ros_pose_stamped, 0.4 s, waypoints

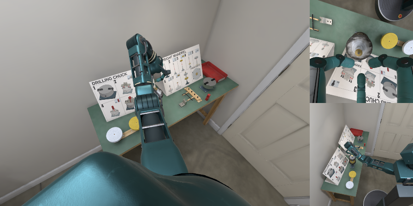R 447 444 321, 0 0 -100, -90 44 0, 33, tips 0 -25 136, 22 13 136, -22 13 136. Base. Head 46 52. Camera 82 54 825, 42 44 -79, 72 -69 0
pose: {position: {x: 0.4465, y: 0.4442, z: 0.3206}, orientation: {x: -0.530, y: 0.848, z: -0.001, w: 0.001}}
gripper: {position: 0.0333}
thumb: {thumb_x: 0.0000, thumb_y: -0.0248, thumb_z: 0.1363}
index: {index_x: 0.0217, index_y: 0.0125, index_z: 0.1361}
middle: {middle_x: -0.0217, middle_y: 0.0125, middle_z: 0.1361}
base: {forward: 0.0000, left: 0.0000, turn_left: 0.000}
head: {pan: 0.806, tilt: 0.913}

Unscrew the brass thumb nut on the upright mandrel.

pose: {position: {x: 0.4544, y: 0.4378, z: 0.2590}, orientation: {x: -0.323, y: 0.946, z: -0.001, w: 0.003}}
gripper: {position: 0.0326}
thumb: {thumb_x: 0.0000, thumb_y: -0.0247, thumb_z: 0.1359}
index: {index_x: 0.0207, index_y: 0.0125, index_z: 0.1361}
middle: {middle_x: -0.0207, middle_y: 0.0125, middle_z: 0.1361}
